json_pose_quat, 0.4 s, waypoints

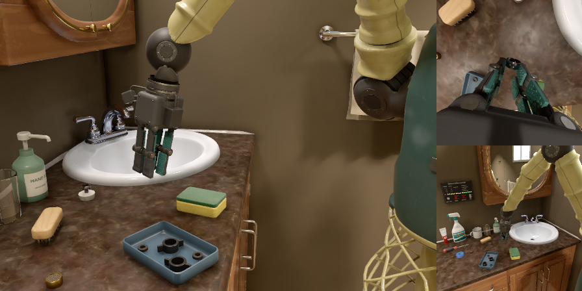R 656 -374 111, 18 -8 -98, -95 -28 -15, 23. Camera 1003 316 397, -57 -76 -31, -80 60 1
{"arm": {"position": [0.656, -0.374, 0.111], "rotation": [0.023, -0.794, 0.600, -0.094], "gripper": 0.023}}

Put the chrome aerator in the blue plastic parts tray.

{"arm": {"position": [0.702, -0.264, 0.086], "rotation": [0.122, -0.707, 0.689, 0.106], "gripper": 0.000}}
